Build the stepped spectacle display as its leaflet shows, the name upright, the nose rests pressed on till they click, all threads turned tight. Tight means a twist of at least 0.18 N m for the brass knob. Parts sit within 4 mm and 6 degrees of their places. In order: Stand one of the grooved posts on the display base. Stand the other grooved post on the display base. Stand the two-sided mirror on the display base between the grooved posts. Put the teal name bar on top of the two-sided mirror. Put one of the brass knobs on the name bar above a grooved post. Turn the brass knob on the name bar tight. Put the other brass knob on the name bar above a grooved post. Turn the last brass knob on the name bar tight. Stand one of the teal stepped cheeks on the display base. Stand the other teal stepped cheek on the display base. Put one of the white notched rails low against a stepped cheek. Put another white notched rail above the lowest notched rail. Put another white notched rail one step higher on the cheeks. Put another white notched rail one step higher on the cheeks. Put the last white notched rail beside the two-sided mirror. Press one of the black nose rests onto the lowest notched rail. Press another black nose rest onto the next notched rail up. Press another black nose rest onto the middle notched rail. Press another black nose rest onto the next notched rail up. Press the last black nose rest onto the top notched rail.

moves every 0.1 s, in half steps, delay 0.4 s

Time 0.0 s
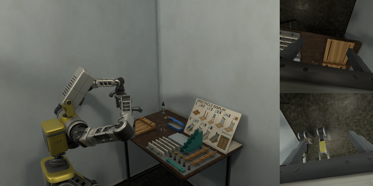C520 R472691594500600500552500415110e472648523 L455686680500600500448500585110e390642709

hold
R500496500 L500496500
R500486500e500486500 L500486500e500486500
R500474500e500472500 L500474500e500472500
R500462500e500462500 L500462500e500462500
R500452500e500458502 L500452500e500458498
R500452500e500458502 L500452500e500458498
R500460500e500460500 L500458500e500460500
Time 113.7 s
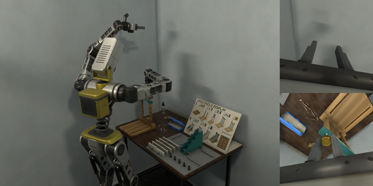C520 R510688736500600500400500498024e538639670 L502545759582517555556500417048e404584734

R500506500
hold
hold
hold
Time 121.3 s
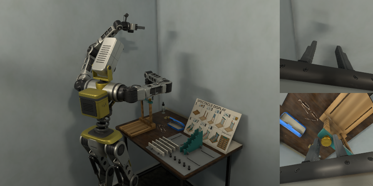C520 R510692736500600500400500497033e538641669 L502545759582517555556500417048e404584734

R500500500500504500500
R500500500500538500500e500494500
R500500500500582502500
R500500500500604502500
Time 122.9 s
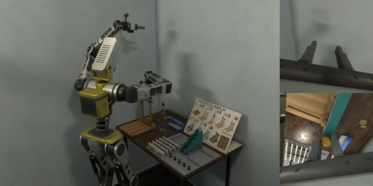C520 R510692736500600499555501584024e538643670 L502545759582517555556500417048e404584734

R502500500502610500500
R502500500500608500500
R500500500500608500500
R500500500500608500500e500500500
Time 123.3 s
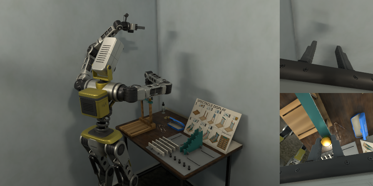C520 R510692736500600500599500516024e538643670 L502545759582517555556500417048e404584734

R500500500500608500500
R500500500500608500500
R500500500500608500500
R500500500500608500500e500500500
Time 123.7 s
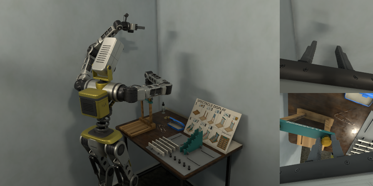C520 R510692736500600500578500438024e538644669 L503545759582517555556500417048e404584734

R500500500500608500500
R500500500500608500500
R500502500500606500500
R500500500500572500500
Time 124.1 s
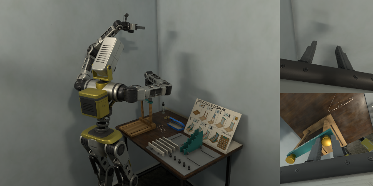C520 R510692736500600500507500400024e538645670 L502545759582517555556500417048e404584734

R500500500500528500500
hold
hold
R500500500502500500510
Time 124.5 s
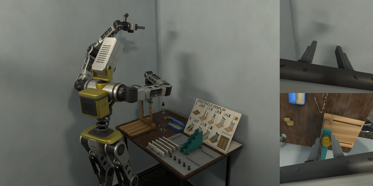C520 R510692736500600500440500420024e537647670 L502545759582517555556500417048e404584734

R500500500502500500509
hold
hold
R500500500498482500500
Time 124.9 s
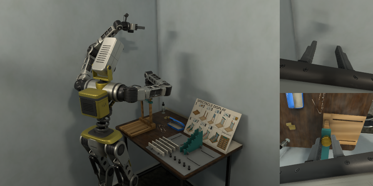C520 R510692736500600500438500422035e538647670 L502545759582517555556500417048e404584734

R500500500498440500500
R500500500500406500500e502490500
R500500500500394500500
R500500500500392500500
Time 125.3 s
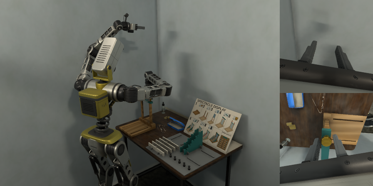C520 R511692736500600500448500415033e538647670 L502545759582517555556500417048e404584734

R500500500500392500500
R500500500500392500500e504490496
R500500500500392500500
R500500500500392498500
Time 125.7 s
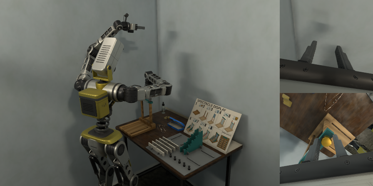C520 R510692736500600500515500401033e538646670 L502545759582517555556500417048e404584734

R500500500500392498500
R500500500500392500500
R500500500500392500500e502494498
R500500500500392500500
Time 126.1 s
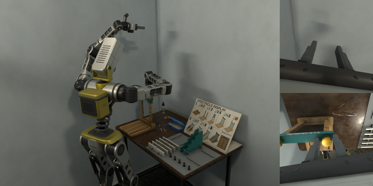C520 R510692736500600500589500454033e538644670 L502545759582517555556500417048e404584734

R500500500500392500500
R500500500500392498500e502492498
R500500500500392498500
R500500500500392500500
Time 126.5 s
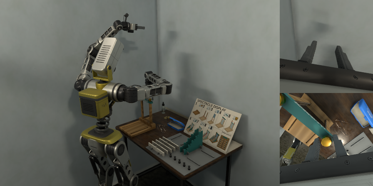C520 R510692736500600500597500524033e538643669 L502545759582517555556500417048e404584734

R500500500498392500500
R502500500500392498500
R500500500500392498500e502490498
R500500500500392500500
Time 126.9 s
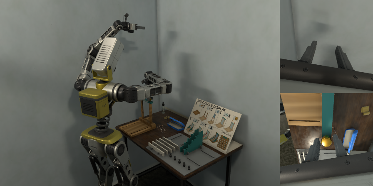C520 R510692736500600500548500588033e538642669 L502545759582517555556500417048e404584734

R500500502500392500500
R500500500500392500500
R500500500500392500500
R500500500500392500500e502490498
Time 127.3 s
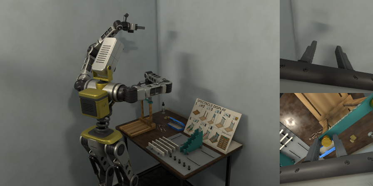C520 R510692736500600500467500594033e538641669 L502545759582517555556500417048e404584734

R500500500500392500500
R500500500500408498500
R500500500500452500500
R500500500500486500500
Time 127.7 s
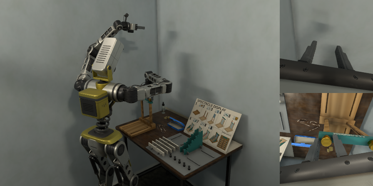C520 R510692736500600500408500540033e538641669 L502545759582517555556500417048e404584734

hold
R500500500500500500480
hold
hold
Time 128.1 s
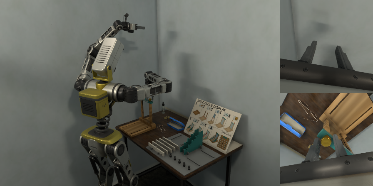C520 R510692736500600500400500498033e538641670 L502545759582517555556500417048e404584734

hold
R500500500500518500500
R500500500500560500500
R500500500500596500500
R500500500500606500500e502500496
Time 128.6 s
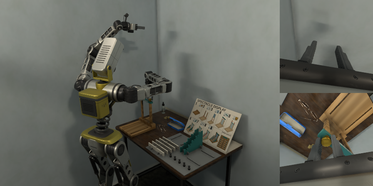C520 R510692736500600500400500498024e538641670 L502545759582517555556500417048e404584734

R500500500502608500500
R500500500502608500500
R500500500500608502500
R500500500500608502500e500500500
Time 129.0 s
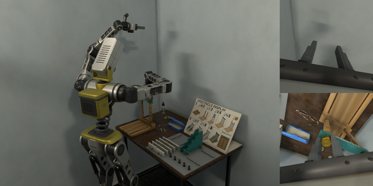C520 R511692736500600500417500556024e538641670 L503545759582517555556500417048e404584734

R500500500502608500500
R500500500502610500500
R500500502502610500500
R500500502502608500500e500500500
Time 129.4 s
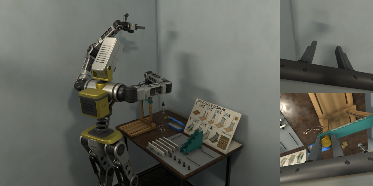C520 R511692736500600499475501597024e538642670 L502545759582517555556500417048e404584734

R500500502502608500500
R500500500502608500500
R500500500502608500500
R502500500502608500500e502502498
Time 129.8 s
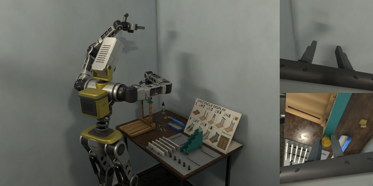C520 R510692736500600499564500577024e538643670 L503545759582517555556500417048e404583734

R502500500500608500500
R500500500500608500500
R500500500500608500500e500500500
R500500500500608500500
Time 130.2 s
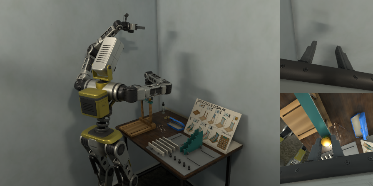C520 R510692736500600500600500505024e538644669 L502545759582517555556500417048e404584734

R500500500500610500500
R500500500500610500500
R500500500500608500500e500500500
R500500500500608500500
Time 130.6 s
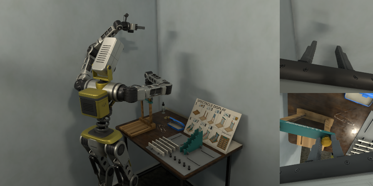C520 R510692736500600500578500438024e538644670 L502545759582517555556500417048e404584734

R502500500502608500500
R500500500502608500500
R500500500502592500500
R500500500502548500500
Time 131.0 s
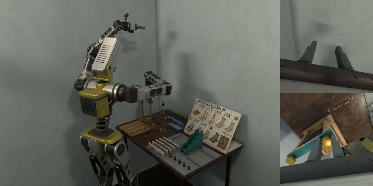C520 R510692736500600500506500400024e538645670 L502545759582517555556500417048e404584734

R500500500502514500500
hold
hold
R502500502500498500510
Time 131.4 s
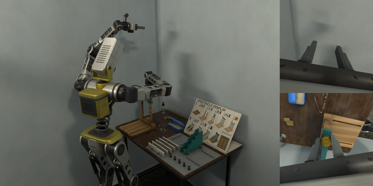C520 R510692736500600500439500420024e537647670 L502545759582517555556500417048e404584734

R502500502500498500509
R500500500
hold
R500500500500484500500
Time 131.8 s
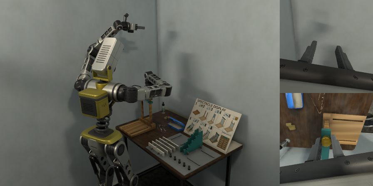C520 R510692736500600500438500422027e537647670 L502545759582517555556500417048e404584734

R500500500500442500500e502488500
R498500500500406500500
R500500500500394500500
R500500500500392500500
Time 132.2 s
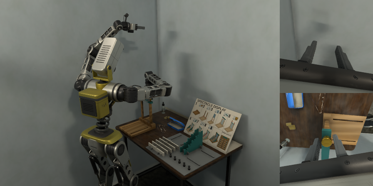C520 R511692736500600500439500420033e537647670 L502545759582517555556500417048e404584734

R500500500500390500500
R500500500500390500500e500490502
R500500500500392498500
R500500500500392498500
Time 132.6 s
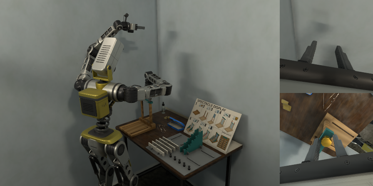C520 R510692736500600500515500401033e538646670 L502545759582517555556500417048e404584734

R500500500500392500500
R500500500500392500500
R500500500500392500500e500492502
R500500500500392500500
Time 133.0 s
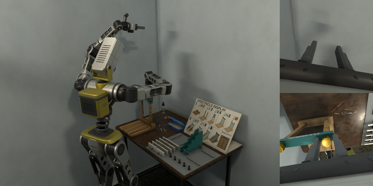C520 R510692736501600500577500436033e538644670 L502545759582517555556500417048e404583734

R502500500500392500500
R500500500500392498500
R500500500500392498500e502492498
R500500500500392500500
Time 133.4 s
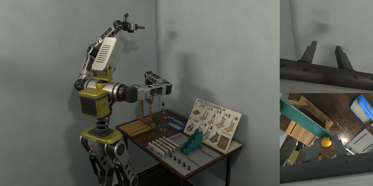C520 R510692736500600500599500514033e538643669 L502545759582517555556500417048e404583734

R500500500500392500500
R500500500500392498500
R500500500500392498500
R500500500500392500500e500490502
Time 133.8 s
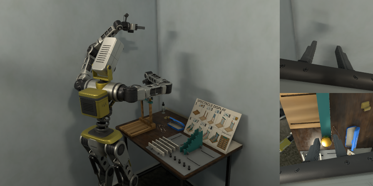C520 R510692736500600500556500583033e538642669 L502545759582517555556500417048e404584734

R500500500500392500500
R500498500500392500500
R500500498500390498500
R500500500500392498500
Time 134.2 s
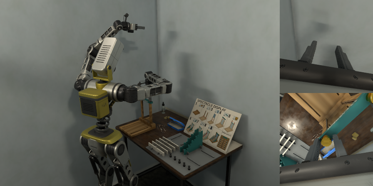C520 R510692736500600500477500597033e538642669 L502545759582517555556500417048e404584734

R500500500500392500500e502494498
R500500500500408500500
R500500500500452500500
R500500500500486500500
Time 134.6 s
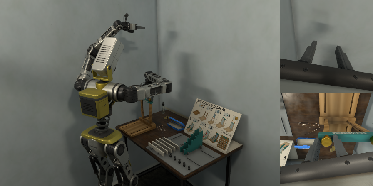C520 R510692736500600500412500548033e538641669 L502545759582517555556500417048e404584734

hold
R500500500500502500480
hold
R500500500500500500500
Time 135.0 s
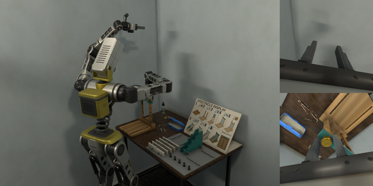C520 R510692736500600500400500498033e539641669 L502545759582517555556500417048e404584734

hold
R500500500500518500500
R500500500500560500500
R500500500500594500500
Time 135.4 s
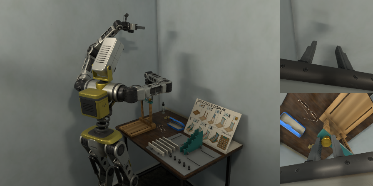C520 R510692736500600500400500498024e539641669 L502545759582517555556500417048e404584734

R500500500500606500500e500496500
R500500500500608500500
R500500500500608502500
R500500500502608502500
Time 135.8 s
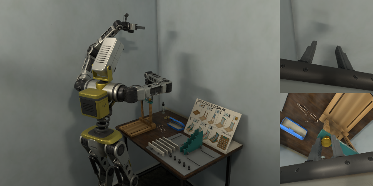C520 R510692736500600500404500528024e538641669 L502545759582517555556500417048e404584734

R500500500502608500500
R500500502502608500500e500500500
R502500502502610500500
R502500502502610500500
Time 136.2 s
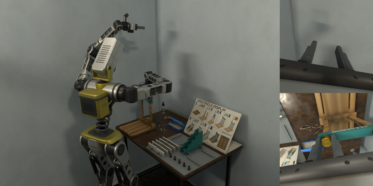C520 R510692736500600500456500590024e538642669 L502545759582517555556500417048e404584734

R500500502502608500500
R500500500502608500500e502500498
R500500500502608500500
R502500500502608500500
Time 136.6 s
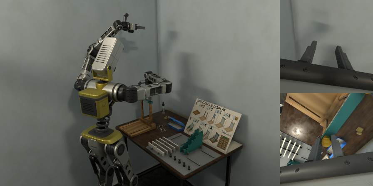C520 R510692736500600499537500593024e538643670 L502545759582517555556500417048e404584734

R502500500500608500500
R502500500500608500500e500500500
R500500500500608500500
R500500500500608500500
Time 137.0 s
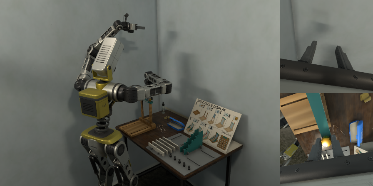C520 R510692736500600500593500536024e538643669 L502545759582517555556500417048e404584734

R500500500500608500500
R500500500500610500500e500500500
R500500500500610500500
R500500500502608500500
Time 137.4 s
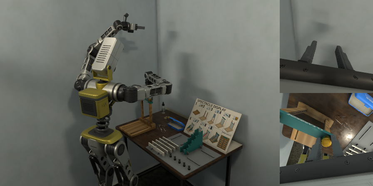C520 R510692736500600500590500456024e538644670 L502545759582517555556500417048e404584734

R500500500502608500500
R500502500502608502500
R500502500502608502500e500504500
R500502500502592500500
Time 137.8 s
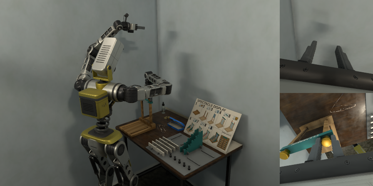C520 R511692736500600500527500404024e538645670 L502545759582517555556500417048e404584734

R500500500500548500500
R500500502500514500500
hold
hold
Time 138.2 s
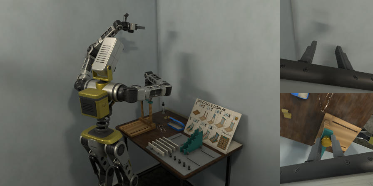C520 R510693736500600500443500418024e538647670 L502545759582517555556500417048e404583734

R500500500502498500510
R500500500502498500509
hold
hold
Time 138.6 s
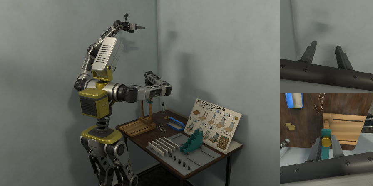C520 R510693736500600500438500422024e537647670 L502545759582517555556500417048e404584734

R500502500500484500500
R500502500500442498500
R500500500500406498500
R500498500500394500500e502490500
